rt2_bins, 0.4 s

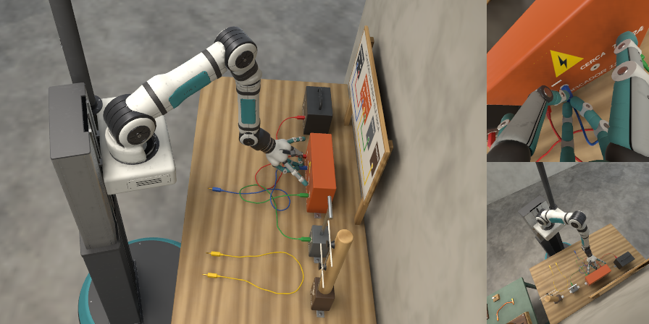R 634 73 79, 73 -20 -65, -63 17 -76, 9, tips 0 -9 144, 103 -33 137, 7 9 145, -10 13 147, -103 -33 137. Base. Camera 85 -1006 1600, 18 59 -79, 97 -24 5

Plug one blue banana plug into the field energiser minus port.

0 125 129 127 128 128 128 219 128 121 130 134 126 122 132 133 130 124 133 130 122 126 123 128 128 128
